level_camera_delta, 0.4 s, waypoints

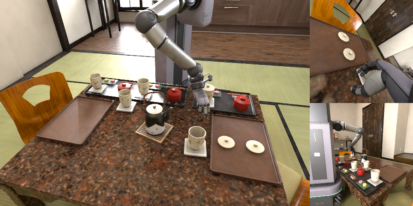R 206 571 709, 0 100 0, 25 1 -97, 34, tips 12 16 105, 20 63 105, 5 63 105, -9 34 56. Base. Camera 996, -2 58 81, 100 3 0

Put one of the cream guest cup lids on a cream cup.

R597539398499498499499t500500500i500500500m500500500r500500501 B500500500
